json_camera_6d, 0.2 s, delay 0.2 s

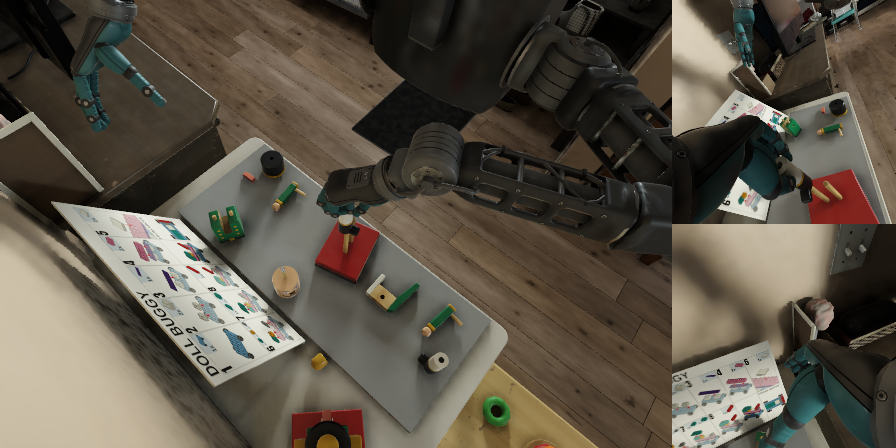R -340 -182 629, 33 81 48, -94 29 17, 96, tips 15 -12 123, 21 106 124, 4 106 125, -13 107 122. L 20 -26 692, -5 47 88, 98 20 -5, 19, tips 15 -30 124, 24 -63 125, 6 -64 125, -10 -43 56. Base. Camera 817, 2 -48 -88
{"right": {"position": [-0.340, -0.182, 0.629], "rotation": [0.004, 0.509, -0.861, -0.943, 0.290, 0.166], "gripper": 0.096, "thumb": [0.015, -0.012, 0.123], "index": [0.021, 0.106, 0.124], "middle": [0.004, 0.106, 0.125], "ring": [-0.013, 0.107, 0.122]}, "left": {"position": [0.020, -0.026, 0.692], "rotation": [0.201, -0.860, 0.469, 0.978, 0.199, -0.054], "gripper": 0.019, "thumb": [0.015, -0.030, 0.124], "index": [0.024, -0.063, 0.125], "middle": [0.006, -0.064, 0.125], "ring": [-0.010, -0.043, 0.056]}, "base": [0.000, 0.000, 0.000]}

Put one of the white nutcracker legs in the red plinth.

{"right": {"position": [-0.340, -0.182, 0.629], "rotation": [0.004, 0.509, -0.861, -0.943, 0.290, 0.166], "gripper": 0.096, "thumb": [0.015, -0.012, 0.123], "index": [0.021, 0.106, 0.124], "middle": [0.004, 0.106, 0.125], "ring": [-0.013, 0.107, 0.122]}, "left": {"position": [0.023, -0.025, 0.698], "rotation": [0.216, -0.849, 0.482, 0.975, 0.215, -0.060], "gripper": 0.004, "thumb": [0.017, -0.049, 0.117], "index": [0.022, -0.055, 0.122], "middle": [0.005, -0.054, 0.121], "ring": [-0.010, -0.042, 0.057]}, "base": [0.000, 0.000, 0.000]}
